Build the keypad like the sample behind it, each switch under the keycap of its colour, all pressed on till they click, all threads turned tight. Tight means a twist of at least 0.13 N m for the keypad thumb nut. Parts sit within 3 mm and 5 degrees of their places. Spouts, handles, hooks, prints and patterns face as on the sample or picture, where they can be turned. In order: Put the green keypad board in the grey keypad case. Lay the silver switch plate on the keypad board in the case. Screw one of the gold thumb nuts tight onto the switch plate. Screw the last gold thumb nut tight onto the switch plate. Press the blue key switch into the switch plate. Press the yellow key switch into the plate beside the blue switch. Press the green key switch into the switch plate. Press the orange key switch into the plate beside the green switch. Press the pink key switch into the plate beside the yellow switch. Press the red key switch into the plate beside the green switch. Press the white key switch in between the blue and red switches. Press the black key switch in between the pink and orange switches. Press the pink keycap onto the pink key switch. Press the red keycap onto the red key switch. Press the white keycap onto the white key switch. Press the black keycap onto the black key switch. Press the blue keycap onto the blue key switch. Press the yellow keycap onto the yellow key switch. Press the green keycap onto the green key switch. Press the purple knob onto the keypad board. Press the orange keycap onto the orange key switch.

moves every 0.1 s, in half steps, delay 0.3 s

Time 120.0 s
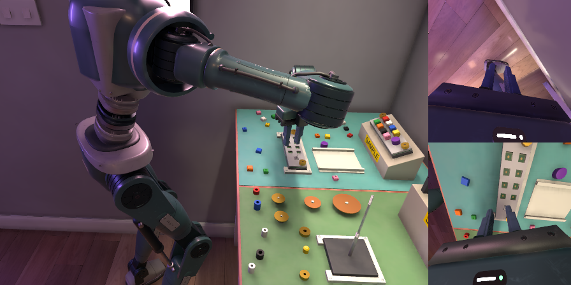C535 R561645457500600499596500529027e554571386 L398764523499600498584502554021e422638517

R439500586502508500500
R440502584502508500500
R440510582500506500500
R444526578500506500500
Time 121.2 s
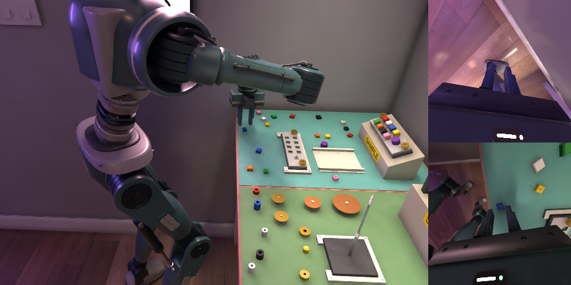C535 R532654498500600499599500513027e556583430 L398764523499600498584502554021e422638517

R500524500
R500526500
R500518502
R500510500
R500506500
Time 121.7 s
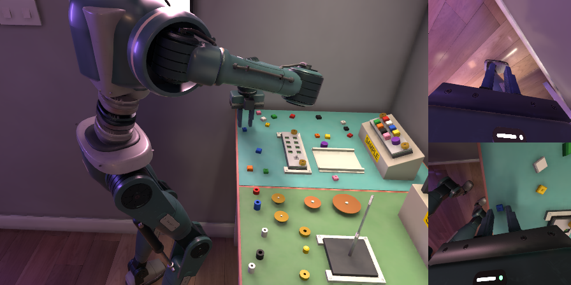C535 R532657498500600499599500513027e555585430 L398764523499600498584502554021e422638517

hold
hold
R500500500500500500480
hold
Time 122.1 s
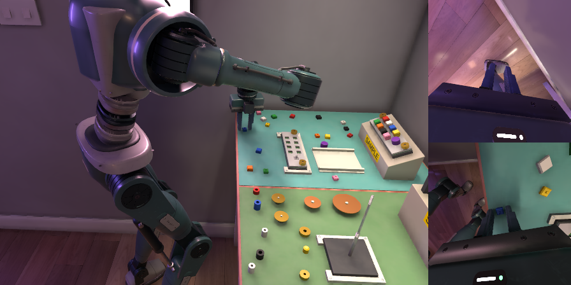C535 R532660499500600500599500513027e555586430 L398764523499600498584502554021e422638517

hold
hold
R500496500
R502478498
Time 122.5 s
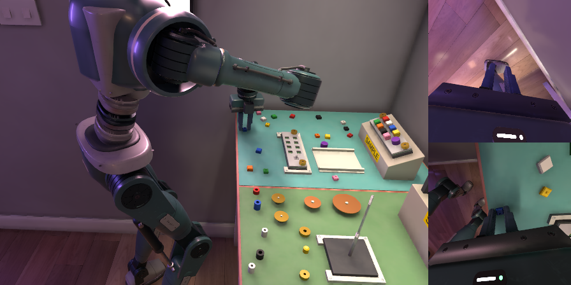C535 R532660499500600500599500513015e555586430 L398764523499600498584502554021e422638517

R510458494
R535452473500504500500
R563460450500508500500
R578476438500510500500
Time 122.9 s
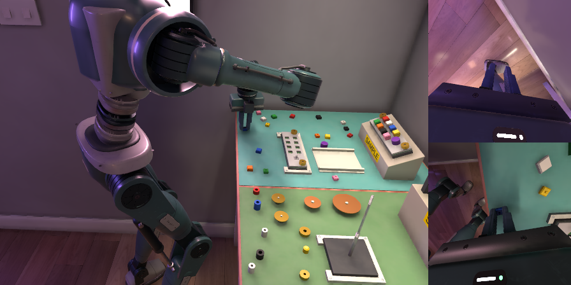C535 R532658498500600500599500513014e555585430 L398764523499600498584502554021e422638517

R584490433498510500500
R588498431498510500500e504478426
R588502431500508500500e500478432
R586502431500508500500
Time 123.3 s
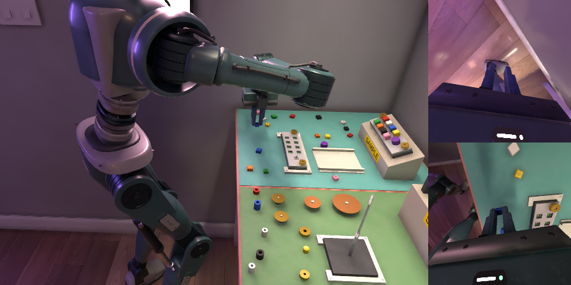C535 R543649489501600500600499508014e558579417 L398764523499600498584502554021e422638517

R580504436500510500500
R563508450500510500500
R541512467498508500500
R522510483498506498500
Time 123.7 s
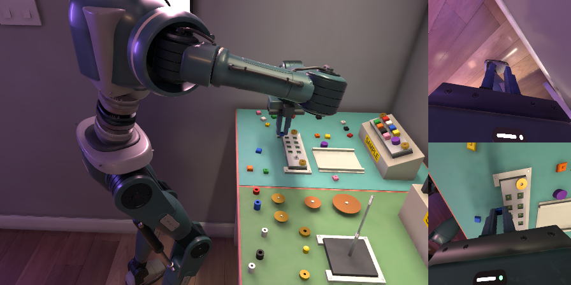C535 R562649474500600499600500501014e558575402 L398764523499600498584502554021e422638517

hold
R500500500500500500500
hold
hold
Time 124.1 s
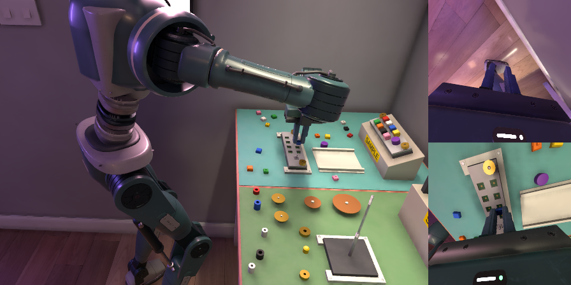C535 R572651466500600499600500495014e557575396 L398764523499600498584502554021e422638517

R498510502
R498518502
R498518500
R500510500
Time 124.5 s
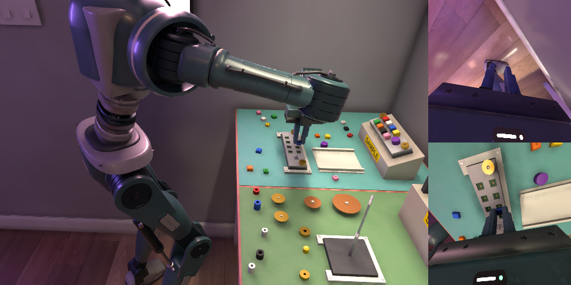C535 R572651466500600499600500495014e557575396 L398764523499600498584502554021e422638517

R500510500
R500510500
R500512500
R500512500
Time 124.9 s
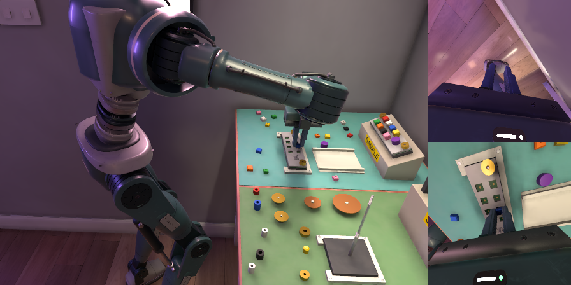C535 R572654466500600499600500495014e557577397 L398764523499600498584502554021e422638517

R500512500
R498512500
hold
hold
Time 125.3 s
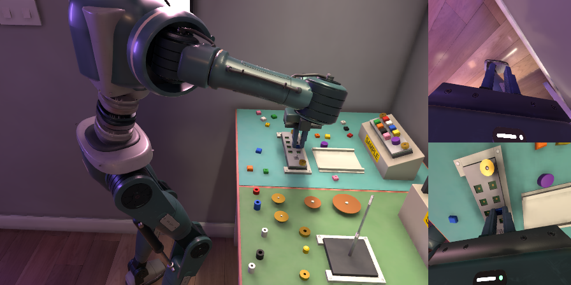C535 R572656466500600499600500495014e557577398 L398764523499600498584502554021e422638517

R498524498
R498534498
R498536498
hold
R498532498
R498532498500500500500
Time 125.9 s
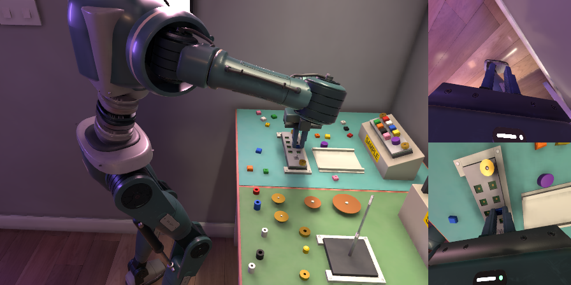C535 R572656467501600499600499495014e557578398 L398764523500600498584501554021e422638517

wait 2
R500516500
R500502500500500500510
R500500500500500500503
R500496502
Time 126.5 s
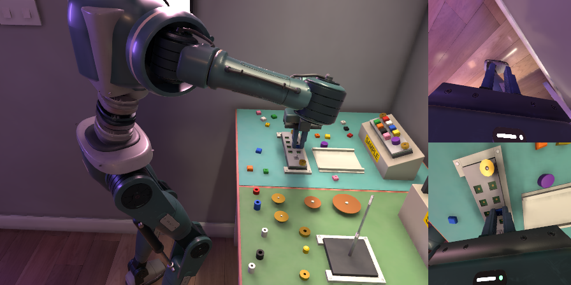C535 R572656467501600499600499495014e557578398 L398764523500600498584501554021e422638517

R498484506
R494472516502500500509
R481474541500508500500
R468484565500518500500
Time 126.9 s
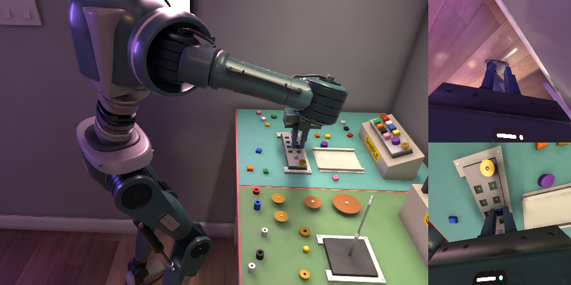C535 R572656467500600499600500495017e557578398 L398764523499600498584502554021e422638517

R462490581500522500500
R461496585500522500500
R459500587500522500500e500506582
R459502585500524500500
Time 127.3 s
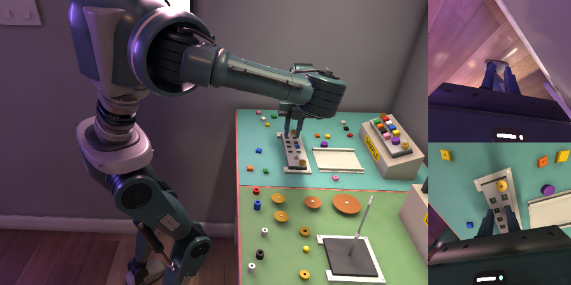C535 R567651477500600499599499487026e558577404 L398764523499600498584502554021e422638517

R462504581500522500500
R464510575500522500500
R474516555500522500500
R483520533502520500500
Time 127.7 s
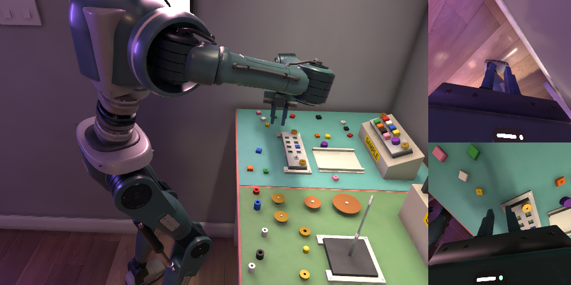C535 R559651496501600499595499470026e558579421 L398764523499600498584502554021e423638517

R492514514502512500500
hold
hold
R502514500500500500500
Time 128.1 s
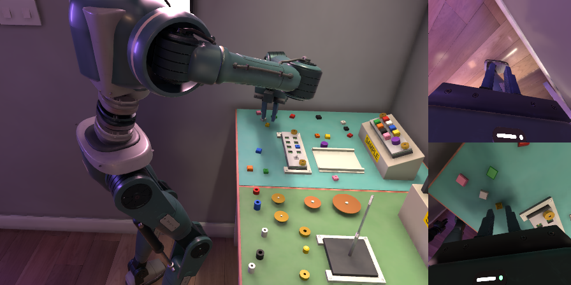C535 R553654507500600499590499455026e555582434 L398764523499600498584502554021e423638517

R502526502
R500526500
R500518500
R500512500
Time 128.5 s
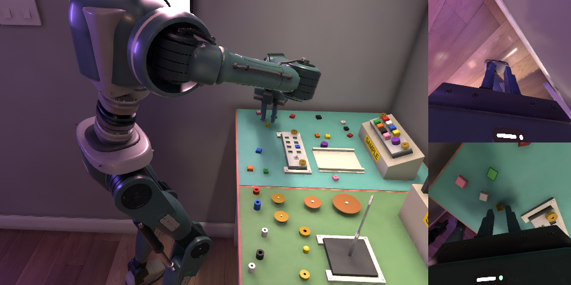C535 R554656507500600499589499455026e555583434 L398764523499600498584502554021e423638517

hold
hold
R500500500500500500481
hold
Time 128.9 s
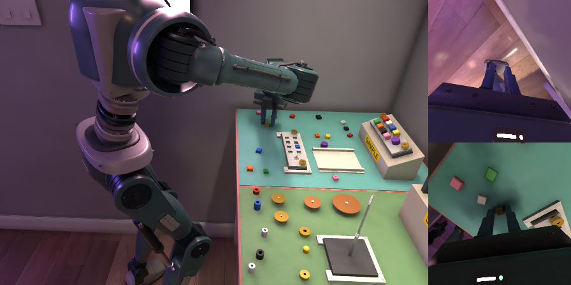C535 R554660507500600499589499455026e554585435 L398764523499600498584502554021e423638517

hold
hold
R500496500
R502478498
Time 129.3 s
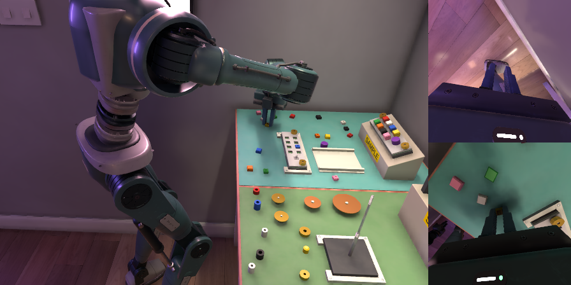C535 R554660507500600499589499455014e554585435 L398764523499600498584502554021e423638517

R506458492
R515454462500492500500
R526460427500482500500
R535476407500478500500
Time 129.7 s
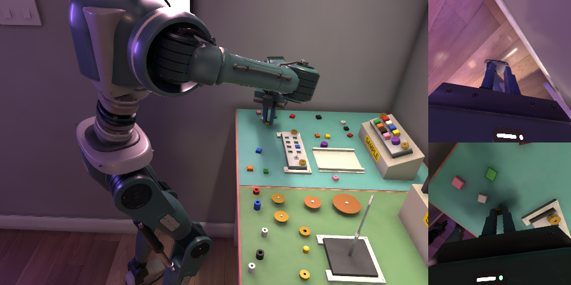C535 R554656506501600499589499455014e554584434 L398764523499600498584502554021e423638517

R539490401498478500500
R541498399498478500500
R539502399500478502500
R537504401500478502500
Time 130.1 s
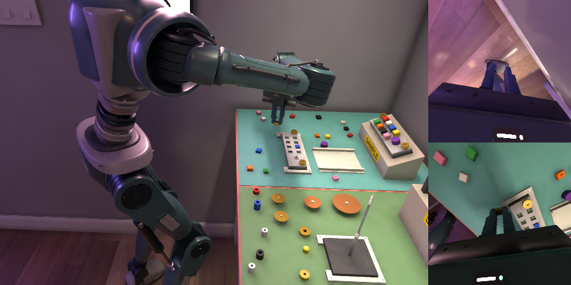C535 R560649490501600500594499467014e558579420 L398764523499600498584502554021e423638517

R535504407500478500500
R528508427500478500500
R519512451498478500500
R509510476e498490488
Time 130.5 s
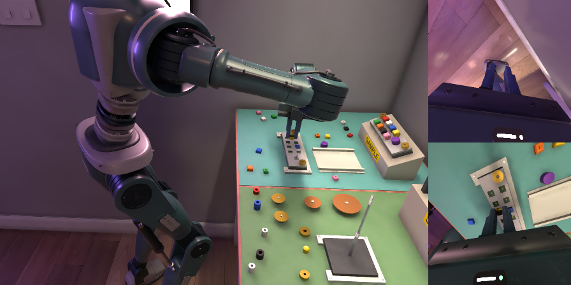C535 R568649469500600500599500483014e558576399 L398764523499600498584502554021e423638517

R504504492e500492496
hold
R500500500500500500500
hold
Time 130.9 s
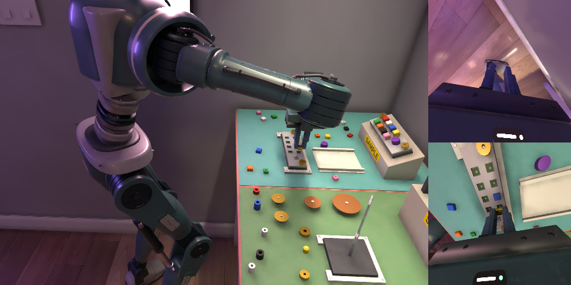C535 R572651460500600499600500495014e556574390 L398764523499600498584502554021e422638517

R500508502
R500518502
R500518500
R500510500
R500508500
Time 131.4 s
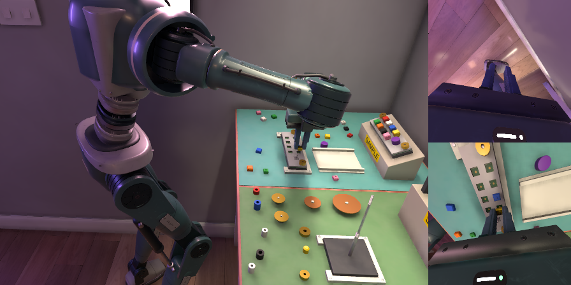C535 R572653460500600499600500495014e556574390 L398764523499600498584502554021e422638517

R500510500
R500512500
R500512500
R500510500
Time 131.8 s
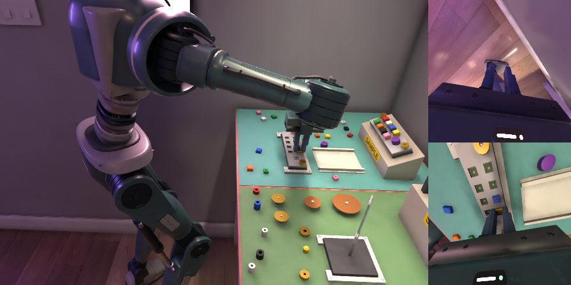C535 R572655460500600499600500495014e556576391 L398764523499600498584502554021e422638517

hold
hold
R500522500
R500532500
R500534500
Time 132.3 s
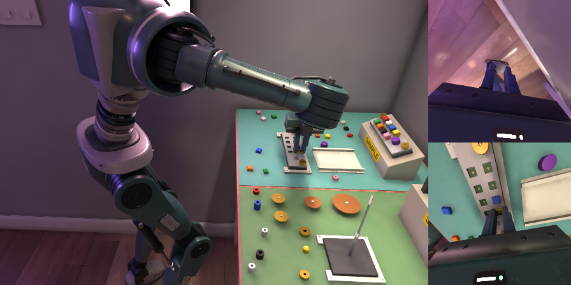C535 R572656460500600499600500495014e556576392 L398764523499600498584502554021e422638517

R500534498
hold
hold
R500516500
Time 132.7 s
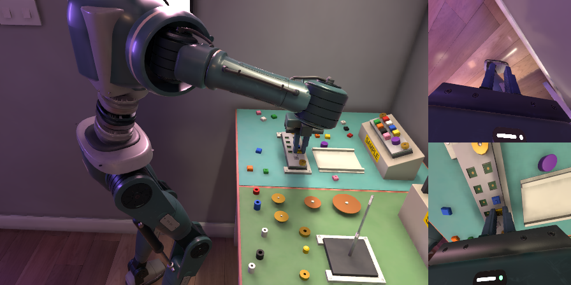C535 R572656460500600499600500495014e556576392 L398764523500600498584501554021e422638517

R500504500500500500510
R500500500500500500503
R500498500
R496484498
R488470492500498500509
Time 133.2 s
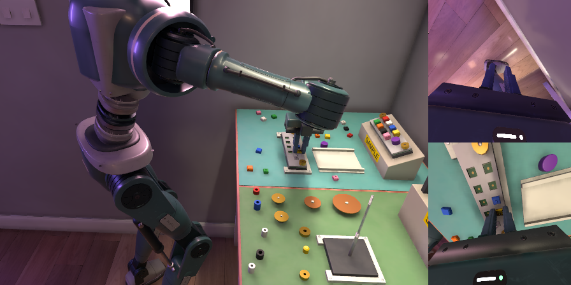C535 R572656460500600499600500495020e556576392 L398764523499600498584502554021e422638517

R461472475
R439484456500498500500
R424494444500498500500
R420498446500498500500
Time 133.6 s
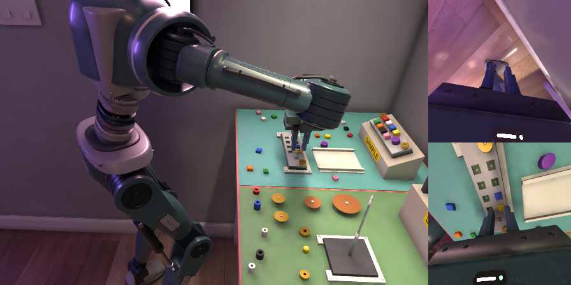C535 R570652459500600499600500496026e555575390 L398764523499600498584502554021e422638517

R422504448500498500500
R429510452500498502500
R447516464500498502500
R469520479500498500500
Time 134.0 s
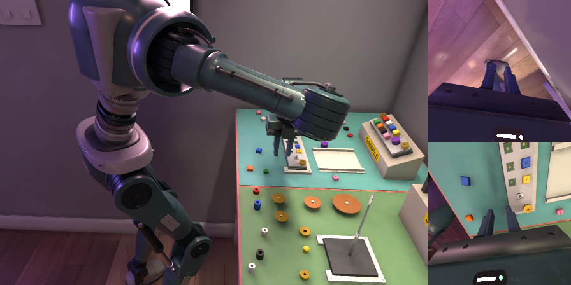C535 R553651447501600499600499497026e550573378 L398764523499600498584502554021e422638517

R486514490500498500500
hold
hold
hold
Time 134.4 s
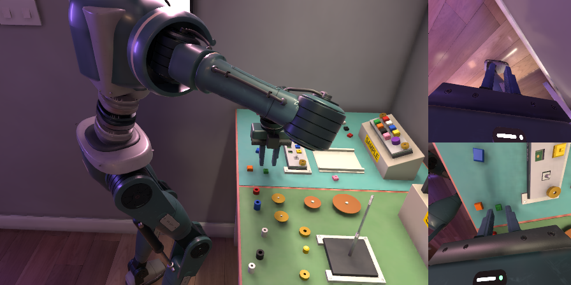C535 R543654440501600500600499499026e546573370 L398764523499600498584502554021e422638517

R500512500e504500508
R500524500e506502510
R500526500
R500520498
R500512500
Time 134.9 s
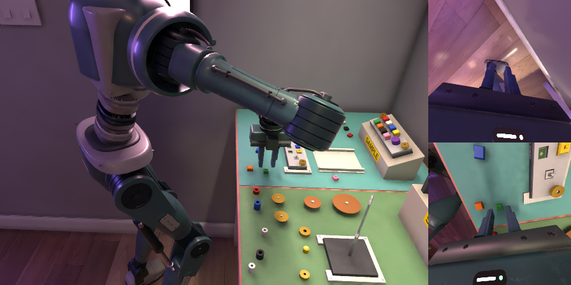C535 R543655440501600499600499499026e546573370 L398764523499600498584502554021e422638517

hold
R500502500
R500500500498500500481
R500500500
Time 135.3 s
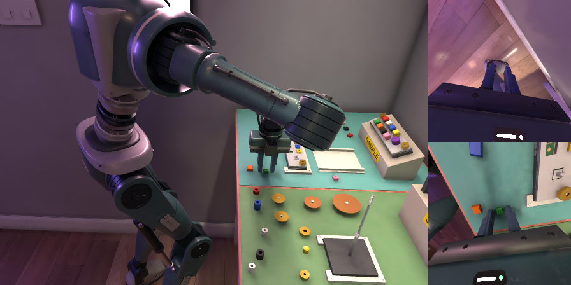C535 R543659440501600500600499499026e546575372 L398764523499600498584502554021e422638517

hold
hold
R500498500
R500480500
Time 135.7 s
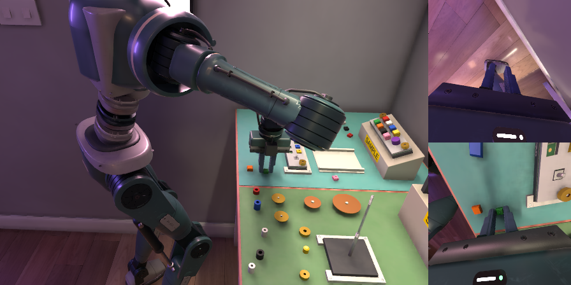C535 R543660440500600499600500499015e547575372 L398764523499600498584502554021e422638517

R504462506
R517456532
R534458559500502502500
R544474577
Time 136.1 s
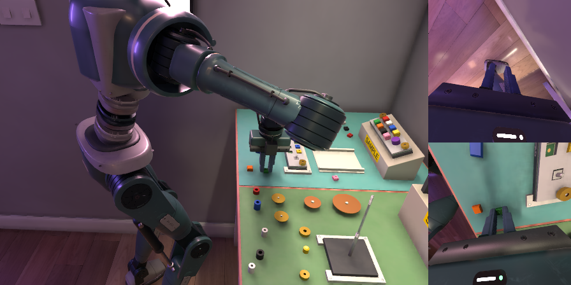C535 R543658440501600499600499499014e547574372 L398764523499600498584502554021e422638517

R551488587500502500500
R551496591
R551500589502502498500e527506585
R549502587
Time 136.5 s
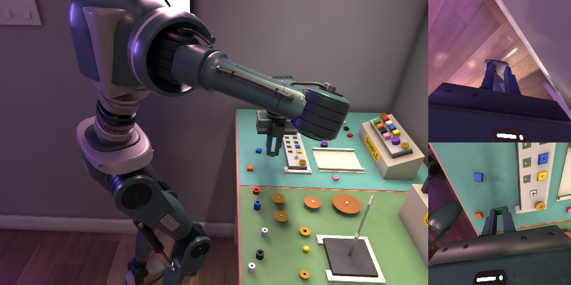C535 R549650451500600499600500498014e551574380 L398764523499600498584502554021e422638517

R544504579500502500500
R536508563500502500500
R525512541
R511508518502502498500
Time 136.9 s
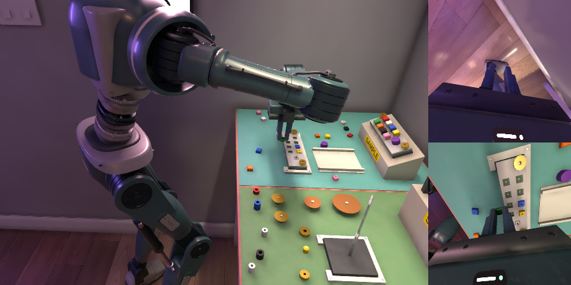C535 R560649470500600499600500497014e558576399 L398764523499600498584502554021e421638517

R502502504
R500500500
hold
R500502500
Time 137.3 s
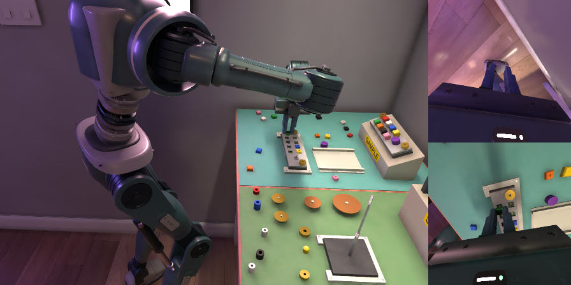C535 R566651480500600499600500495014e559577409 L398764523499600498584502554021e421638517

R500510500
R500518500
R500518500
R500512498
R500508498
